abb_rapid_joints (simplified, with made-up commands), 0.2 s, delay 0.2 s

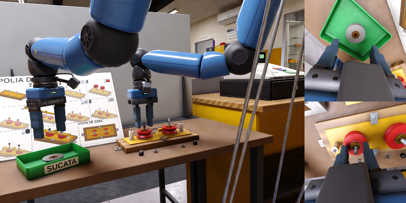R joints -18 12 88 0 -100 42, 491 -82 77, 0 0 -100, -40 -92 0, 34. L joints -1 24 76 0 -100 23, 579 205 103, 0 0 -100, 37 -93 0, 70. Torso joints 764. Base. Camera -65 460 245, 68 -72 -12, -73 -68 -5
T_ROB_R: MoveAbsJ [-18.0,12.2,87.9,-0.1,-100.0,41.5], v10, fine, tool0;
T_ROB_R: g_MoveTo 34.1;
T_ROB_L: MoveAbsJ [-1.2,23.9,75.6,-0.1,-99.7,22.6], v10, fine, tool0;
T_ROB_L: g_MoveTo 69.6;
Set_torso [763.8];
Set_base [0.0,0.0,0.0];

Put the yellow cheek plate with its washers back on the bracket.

T_ROB_R: MoveAbsJ [-14.4,12.8,91.9,0.0,-104.6,37.9], v150, fine, tool0;
T_ROB_R: g_MoveTo 39.1;
T_ROB_L: MoveAbsJ [-1.3,23.9,75.5,-0.1,-99.6,22.7], v10, fine, tool0;
Set_base [0.0,-0.1,0.0];
